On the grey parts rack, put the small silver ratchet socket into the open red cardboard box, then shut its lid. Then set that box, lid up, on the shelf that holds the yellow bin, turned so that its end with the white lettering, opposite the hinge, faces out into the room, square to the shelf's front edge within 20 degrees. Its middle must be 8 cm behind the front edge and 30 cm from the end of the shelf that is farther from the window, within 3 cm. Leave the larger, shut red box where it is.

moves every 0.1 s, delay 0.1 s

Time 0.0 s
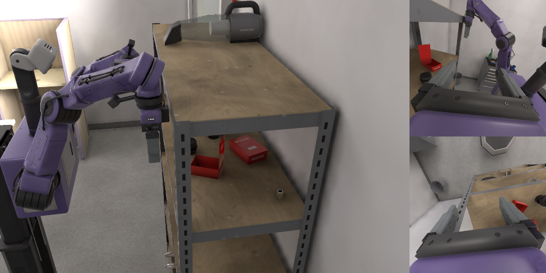C530 R471631454500600500482500598094e402614484 L431624568513507401401491486094e359658660

hold
R493503494500498502500
R482509485499495504500
R470518474499490507500
R460525467498485510500
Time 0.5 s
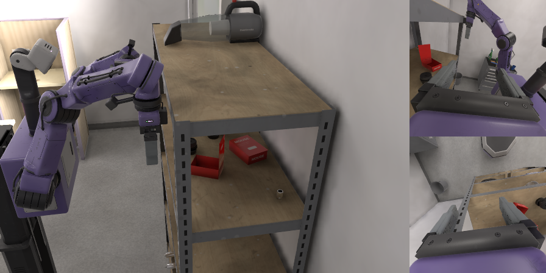C530 R469632452499600500481500598094e401613484 L431624569513507401401491486094e359658660

R457532465498481512500
R460536468498478512500
R467539473499477512500
R475539480499476511500
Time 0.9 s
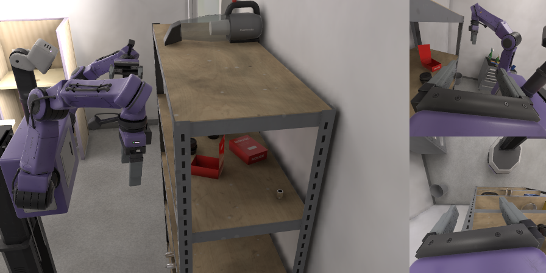C530 R455642441487599496461498592094e394611484 L431624568513507401401491486094e359658660

R483539486500476510500
R490539492500476508500
R496538497501475507500
R501536502501475505500e499501505
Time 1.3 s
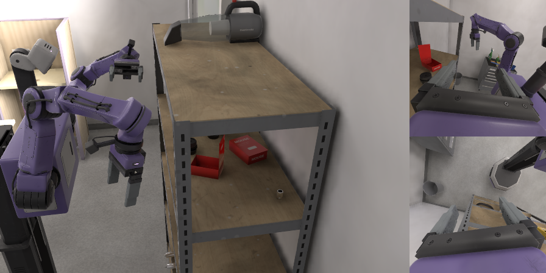C530 R450654436478597492439493579094e391610484 L431624568513507401401491486094e359658660

R506534506501474504500
R510532510500474503500
R514530513500474502500
R516527515500475501500
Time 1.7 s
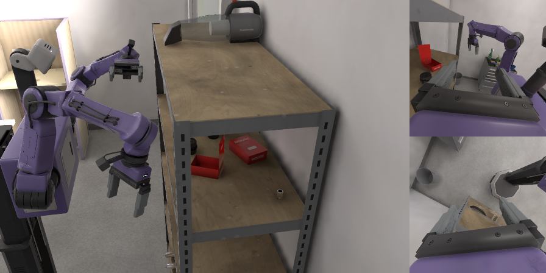C530 R452665438476596486420489558094e390610485 L431624568513507401401491486094e359658660

R519524518500475500500
R520521519500475499500
R522518521499474498500
R523515521498474497500
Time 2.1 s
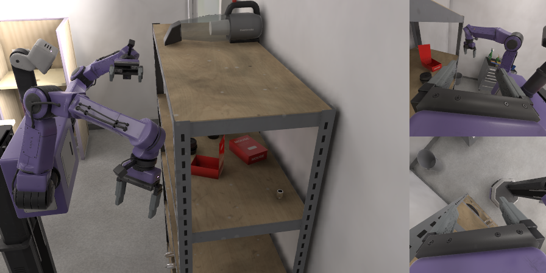C530 R457673443481596480407489534094e391610486 L431624568513507401401491486094e359658660

R525512523498474497500
R526510523497475496500
R528508523497475496500
R529506523496475496496
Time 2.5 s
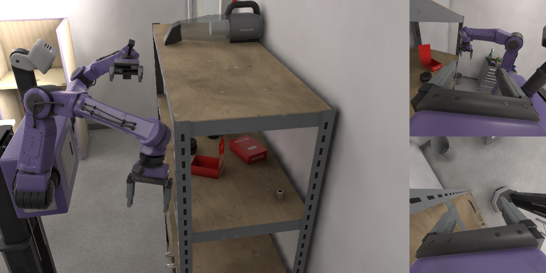C530 R465677450490596473401492507094e390611487 L431624568513507401401491486094e359658660

R530504523496475496500
R531503523495475495493e502499494
R532501522495475495500e503497486
R534500521495475495496e505496477
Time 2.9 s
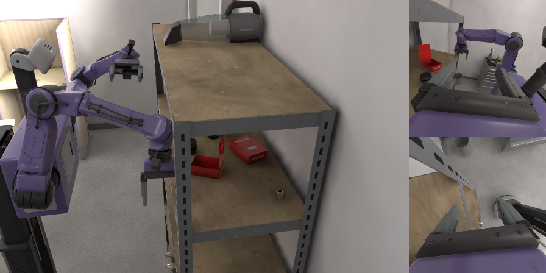C530 R475678458503594467402496480086e391611488 L431624569513507401401491486094e359658660

R535499520494475495500e508497473
R537499519494475494495e511499475
R539498518494475494500e513501482
R541496516494476494496
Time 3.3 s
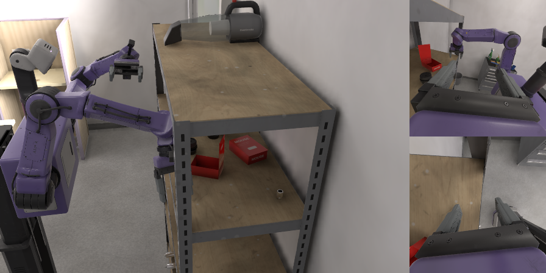C530 R485678464517592464411499455077e394610480 L431624568513507401401491486094e359658660

R542495514493476494500
R544496512493476494495
R547496508493475494500
R549496505494475494496
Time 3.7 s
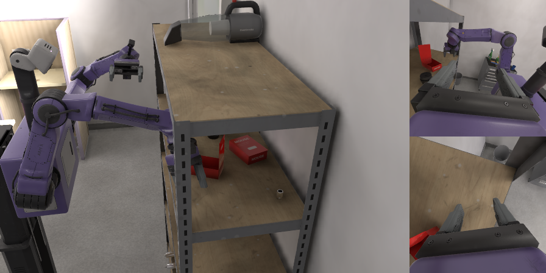C530 R499677469532588464426500433068e399611478 L431624569513507401401491486094e359658660

R552496502494475493500
R555495500495475493495e527512486
R558495499495475492500
R561494497495476492496
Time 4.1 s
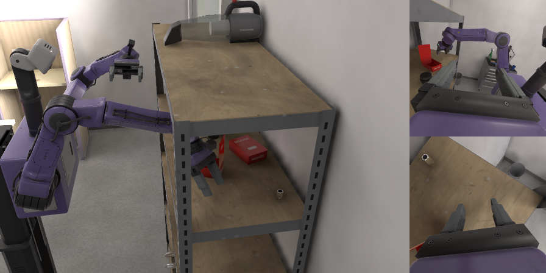C530 R515676470547583469446499416059e407614474 L431624568513507401401491486094e359658660

R563495497495476492500
R566494497495476491495
R566494500495477491500
R565494502495478490500
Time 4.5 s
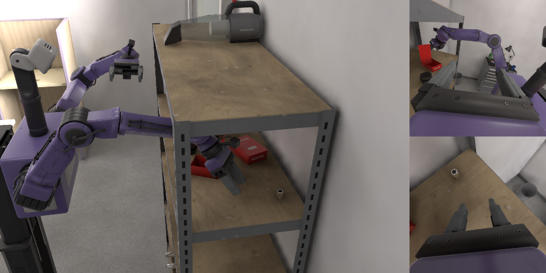C530 R535674470560577479470498405050e418621468 L431624569513507401401491486094e358658660

R559494504495481491500
R552494506496484491500
R542495506497488493500
R532496506497491494500
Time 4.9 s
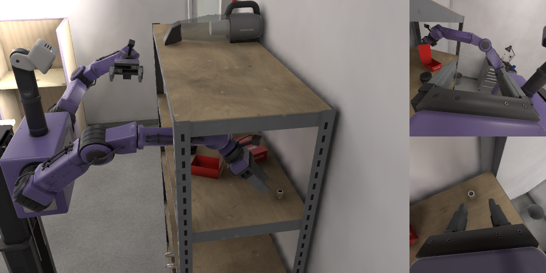C530 R551672471569571488488495401050e430633465 L431624568513507401401491486094e359658660

R522498505498494496500
R514498504498496497500
hold
hold
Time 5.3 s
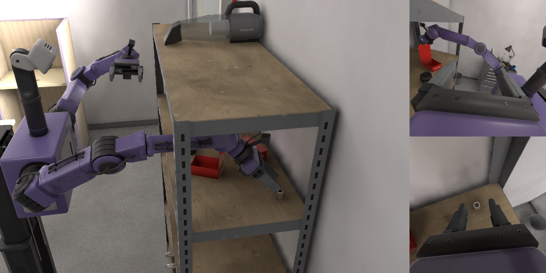C530 R560671473573567492496493400050e437642466 L431624568513507401401491486094e359658660

R501500501
hold
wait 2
R502509500503499501500
R504518500505498502500
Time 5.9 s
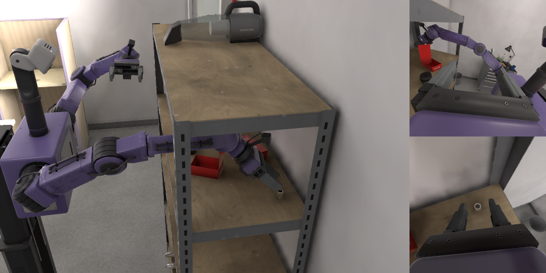C530 R561671473574567492496492400050e437643467 L431624568513507401401491486094e359658660

R507525499506497503500
R509526499506497503500
R511522499
R510517500503499501500
